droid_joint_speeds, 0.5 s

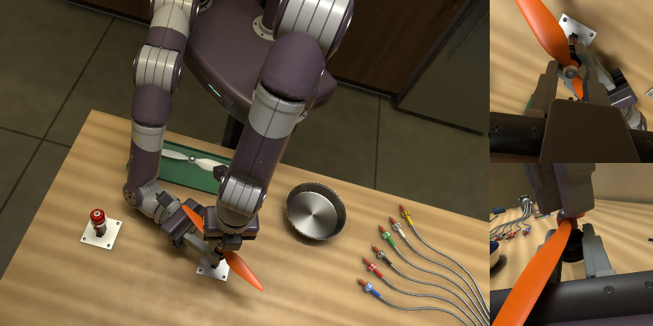R joints -46 98 -12 68 -59 -83 -157, 330 364 935, -26 96 12, 96 27 0, 28. L joints 33 18 19 117 0 25 25, 330 365 981, 0 0 -100, 85 -53 0, 32. Torso joints 757. Base. Camera 601 551 1795, -44 -32 -84, -79 59 18

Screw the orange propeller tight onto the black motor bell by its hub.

[0.00, 0.00, 0.00, 0.00, 0.00, 0.00, 0.00, 0.81, 0.00, 0.05, 0.05, -0.02, -0.01, -0.09, 1.16, 0.66, 0.000, 0.000, 0.000, 0.000]
